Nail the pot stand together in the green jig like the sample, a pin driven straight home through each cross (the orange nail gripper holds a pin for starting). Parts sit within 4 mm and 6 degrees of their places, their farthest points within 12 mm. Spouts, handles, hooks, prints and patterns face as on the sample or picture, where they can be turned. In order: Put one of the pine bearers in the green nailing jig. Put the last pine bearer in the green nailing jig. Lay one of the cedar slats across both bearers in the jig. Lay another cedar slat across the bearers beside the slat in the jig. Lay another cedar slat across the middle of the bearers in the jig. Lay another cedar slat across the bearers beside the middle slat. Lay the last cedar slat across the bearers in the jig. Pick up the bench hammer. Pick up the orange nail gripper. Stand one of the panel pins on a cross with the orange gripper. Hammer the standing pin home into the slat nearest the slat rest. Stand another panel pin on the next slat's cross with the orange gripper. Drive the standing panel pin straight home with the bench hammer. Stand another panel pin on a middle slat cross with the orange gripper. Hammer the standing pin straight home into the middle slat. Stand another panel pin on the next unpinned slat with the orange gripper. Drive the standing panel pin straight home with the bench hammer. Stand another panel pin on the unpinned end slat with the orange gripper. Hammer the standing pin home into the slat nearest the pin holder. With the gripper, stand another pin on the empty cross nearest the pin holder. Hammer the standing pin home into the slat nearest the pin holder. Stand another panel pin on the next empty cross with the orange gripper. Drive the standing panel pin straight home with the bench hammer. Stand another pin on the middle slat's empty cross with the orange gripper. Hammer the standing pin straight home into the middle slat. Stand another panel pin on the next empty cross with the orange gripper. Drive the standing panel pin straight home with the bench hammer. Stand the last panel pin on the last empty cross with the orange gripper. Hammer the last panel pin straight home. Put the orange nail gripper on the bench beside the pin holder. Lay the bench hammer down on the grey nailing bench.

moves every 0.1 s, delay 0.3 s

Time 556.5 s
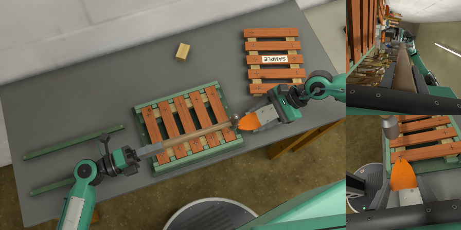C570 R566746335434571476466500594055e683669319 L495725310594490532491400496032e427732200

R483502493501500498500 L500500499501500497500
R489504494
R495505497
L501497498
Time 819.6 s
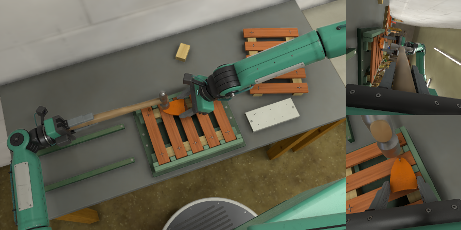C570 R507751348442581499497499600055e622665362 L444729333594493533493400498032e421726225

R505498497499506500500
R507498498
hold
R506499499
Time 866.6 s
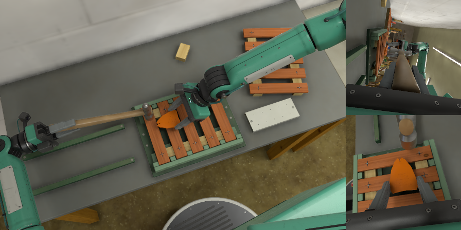C570 R502747337444580479468502595055e610653365 L431731329594493533493400498032e420724226

L516448518506500481500
L513466508504500487500
L495546498496500513500
L479608491489501532500
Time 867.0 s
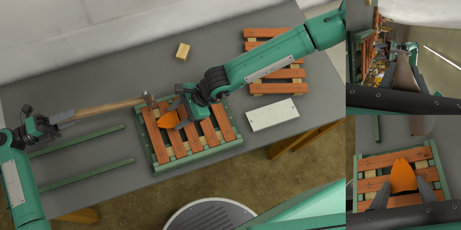C570 R502747337445581479468502595055e610653365 L434720334592479532480402494032e422725230

L494527496496500507500e494495502
L515416504509500473500e508508499
L508474500503500494500e500501500
L487573491492501521500e493490509
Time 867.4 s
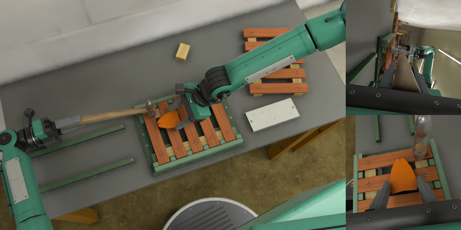C570 R502747337444581479468502595055e610653365 L431739334594498533498400500032e422725233

L495523497497500507500e497497504
L513416506509500475500e511510501
L507474501503500494500e503502501
L487573491492501520500e495490508
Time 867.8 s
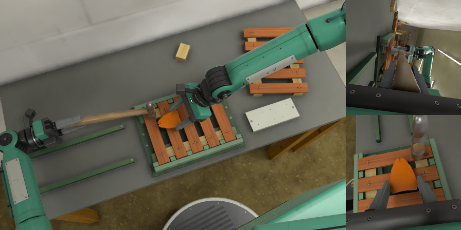C570 R503747337444580479468502595055e610653365 L431739334594498533497400500032e421724233

L496520496497500505500e498497503
L515414505509500473500e512511500
L508470501503500492500e503503500
L486572491493501520500e494491509
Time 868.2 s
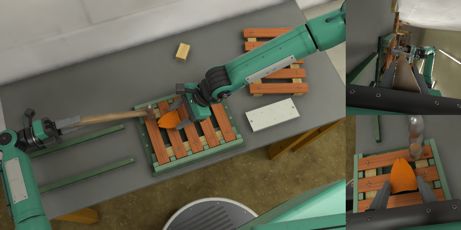C570 R502747337444580479468502595055e610653365 L431740334594499533499400501032e421724233

L488542493496500511500e496494504
L504446501506500483500e506505501
L506451500505500486500e504504500
L495500494500501499500e500498505
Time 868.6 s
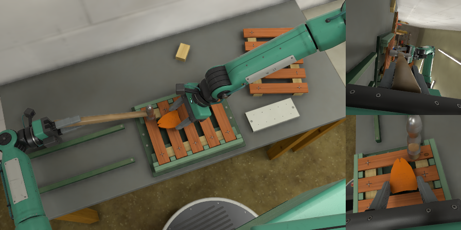C570 R503747337444580479468502595055e610653365 L431740334595500533500400501032e421724233

L492520495497501505500e498495506
L496507498499500500500e501499505
Le503501504
hold
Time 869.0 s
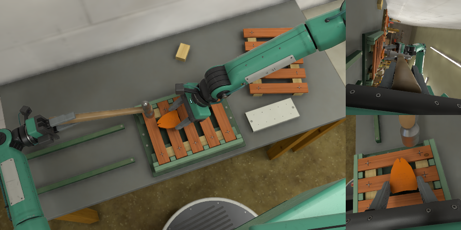C570 R502747337444580479468502595055e610653365 L430731333594492533492400498032e421724232

R503498499 L504495498
R509496500 L511495496
R519493501 L520494492500500498500
R534494503500500501500 L532492487499500500500
